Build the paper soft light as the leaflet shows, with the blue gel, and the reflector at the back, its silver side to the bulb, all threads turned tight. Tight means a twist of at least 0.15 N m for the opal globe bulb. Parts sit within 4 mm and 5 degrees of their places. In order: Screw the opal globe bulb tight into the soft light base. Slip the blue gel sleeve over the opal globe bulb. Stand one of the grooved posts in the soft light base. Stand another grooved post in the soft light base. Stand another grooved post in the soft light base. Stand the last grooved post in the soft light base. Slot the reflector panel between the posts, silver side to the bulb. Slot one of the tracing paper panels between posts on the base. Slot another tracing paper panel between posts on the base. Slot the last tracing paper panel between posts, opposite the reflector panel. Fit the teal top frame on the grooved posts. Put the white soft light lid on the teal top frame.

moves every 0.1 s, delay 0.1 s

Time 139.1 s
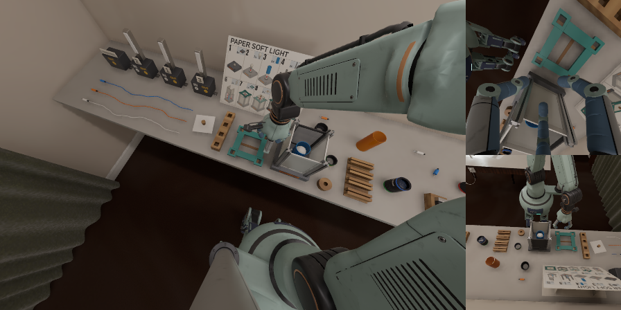C569 R529636312499600498536502593054t500465646i530517647m470517646e546512252

R470545508
R476545506
R483542504501500500500
R492530502
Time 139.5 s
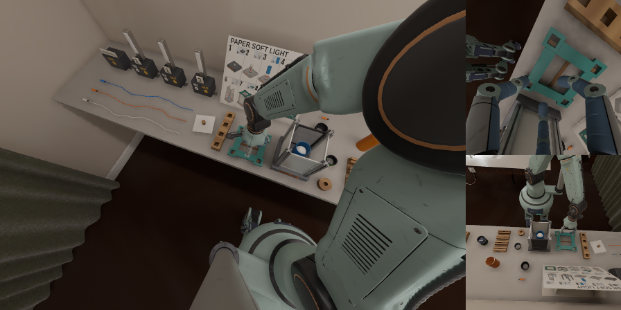C569 R517653315500600499536501593054t500465646i530517647m470517646e537522268

R498518500
R501509500501500501500
R501504500
R500501500
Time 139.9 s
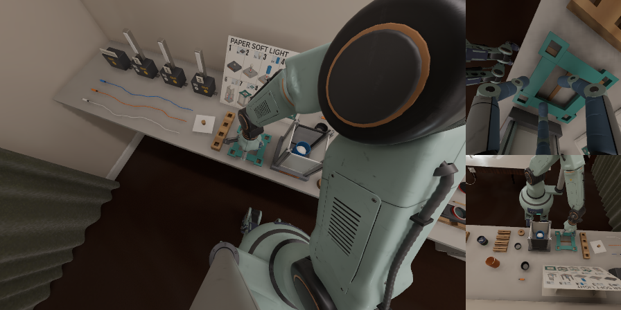C569 R514665316500600500536500593054t500465646i530517647m470517646e534527274

hold
hold
R500501500
R500506498
R500511497
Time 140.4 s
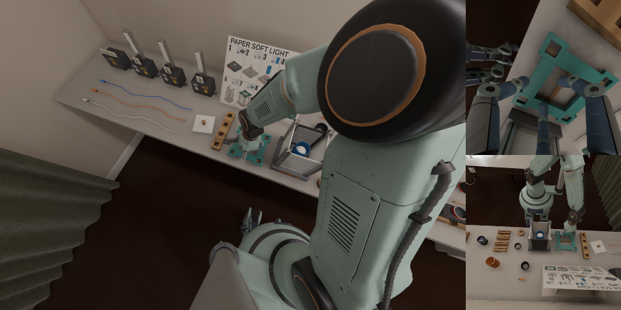C569 R514666316500600500536500593054t500465646i530517647m470517646e534528275

R500514496500501500500
R500516497
R500515498
R500513499
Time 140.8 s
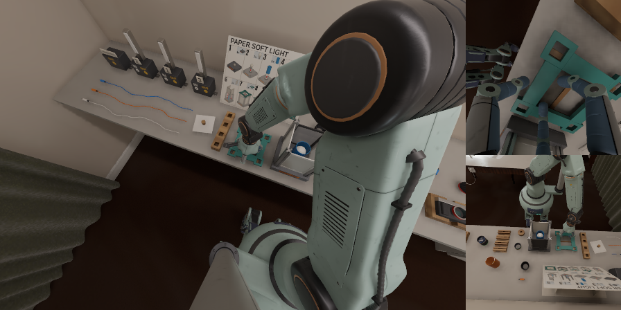C569 R514672314500600500537500593054t500465646i530517647m470517646e533531278

R500507500
hold
hold
Rt500505500i496498500m504498500
hold
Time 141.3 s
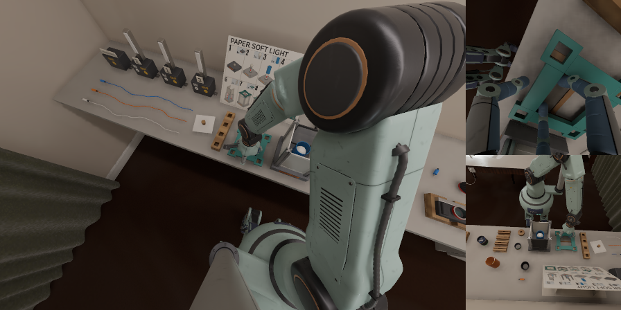C569 R514675314500600500537500593054t500465646i530517646m470517646e532533280

Ri496498500
Rt500505500i496498500m504498500
Ri496497500m504498500
Rt500502500i496497500m504498500
Ri499499500m500499500
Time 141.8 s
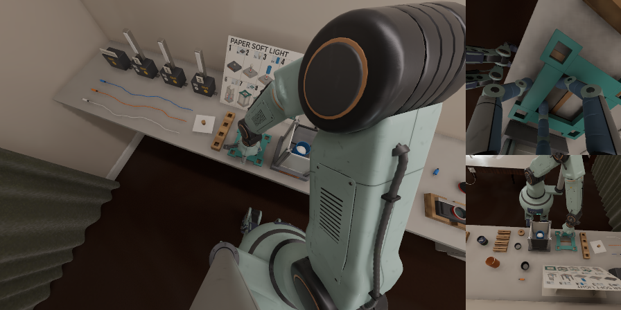C569 R514675314500600500537500593043t500471647i525515647m475515646e532533280

Rt500506498i493496497m506495498
Rt500512496i488492494m511492495
Rt500515495i485490493m515490493
Rt500514495i489491495m512491494
Rt500516494i492490496m508490496
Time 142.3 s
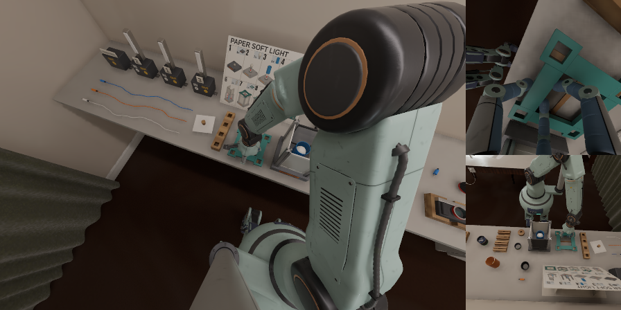C569 R514675314500600500537500593033t500472647i518514644m481514645e532533280

Ri494489496m505490497
Rt500515495i495489497
hold
R500495500t500515494i496488496m504489496
